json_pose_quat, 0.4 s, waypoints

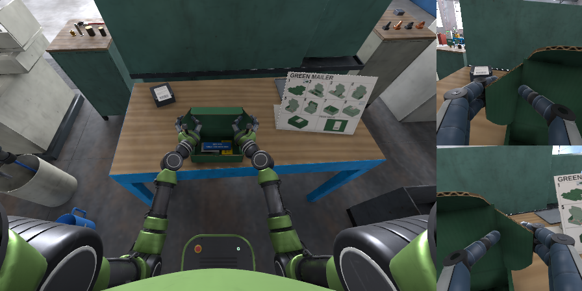R 636 -124 1007, 99 -12 -11, -12 -99 0, 30, tips 0 -23 145, 12 24 147, -12 25 148. L 634 136 1007, 99 14 -10, 14 -99 0, 30, tips 0 23 145, 12 -24 147, -12 -25 147. Base. Head 0 58. Camera 102 0 1637, 53 0 -85, 0 -100 0
{"right": {"position": [0.636, -0.124, 1.007], "rotation": [0.038, 0.742, -0.046, 0.668], "gripper": 0.030, "thumb": [0.000, -0.023, 0.145], "index": [0.012, 0.024, 0.147], "middle": [-0.012, 0.025, 0.148]}, "left": {"position": [0.634, 0.136, 1.007], "rotation": [0.045, -0.740, -0.052, -0.670], "gripper": 0.030, "thumb": [0.000, 0.023, 0.145], "index": [0.012, -0.024, 0.147], "middle": [-0.012, -0.025, 0.147]}, "base": [0.000, 0.000, 0.000], "head": [0.000, 1.012]}

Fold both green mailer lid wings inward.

{"right": {"position": [0.631, -0.120, 1.007], "rotation": [0.041, 0.742, -0.049, 0.667], "gripper": 0.023, "thumb": [0.000, -0.018, 0.145], "index": [0.012, 0.022, 0.146], "middle": [-0.012, 0.022, 0.147]}, "left": {"position": [0.628, 0.131, 1.007], "rotation": [0.048, -0.740, -0.055, -0.669], "gripper": 0.024, "thumb": [0.000, 0.018, 0.145], "index": [0.012, -0.023, 0.147], "middle": [-0.012, -0.022, 0.147]}, "head": [-0.002, 1.013]}
